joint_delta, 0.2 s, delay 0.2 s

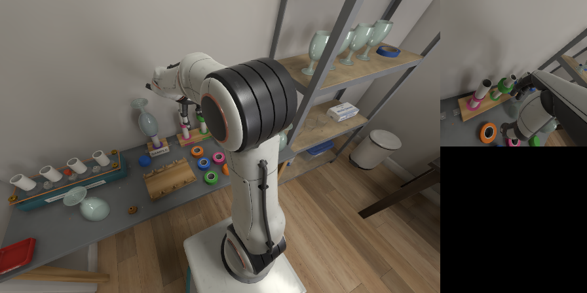R joints -7 10 106 -58 62 68, 635 -42 222, -1 0 -100, 56 -83 -1, 79, tips 21 16 177, 34 116 178, 9 116 178, -14 57 93, -30 56 84. Torso joints 460. Base. Camera 11 123 763, 58 -28 -76, -44 -90 0

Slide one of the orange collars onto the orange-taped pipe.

R475517616451382656501t500500500i500500500m500500500r500500501l500500500
